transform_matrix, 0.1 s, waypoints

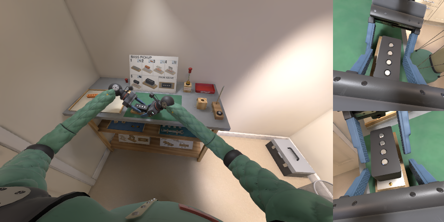R 696 231 20, 13 80 -59, 99 -16 0, 87. L 701 256 48, -13 -80 -59, -99 16 0, 68. Base. Camera 143 14 605, 70 8 -71, 11 -99 0
right matrix: 0.091 0.988 0.128 0.696 0.584 -0.157 0.797 0.231 0.807 0.002 -0.591 0.020; gripper: 0.087
left matrix: -0.092 -0.987 -0.131 0.701 -0.581 0.160 -0.798 0.256 0.809 0.003 -0.588 0.048; gripper: 0.068
base: 0.000 0.000 0.000

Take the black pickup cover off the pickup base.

right matrix: 0.084 0.988 0.126 0.695 0.582 -0.151 0.799 0.231 0.809 0.006 -0.588 0.020; gripper: 0.033
left matrix: -0.093 -0.988 -0.122 0.702 -0.579 0.154 -0.801 0.257 0.810 -0.004 -0.586 0.050; gripper: 0.011
